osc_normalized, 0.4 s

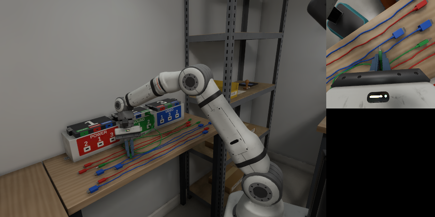R 593 5 20, -22 25 -94, 75 66 0, 9. Camera 94 611 481, 44 -84 -31, -89 -45 -5

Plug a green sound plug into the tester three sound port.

[0.001, 0.013, 0.198, -0.002, 0.000, -0.431, 1.00]
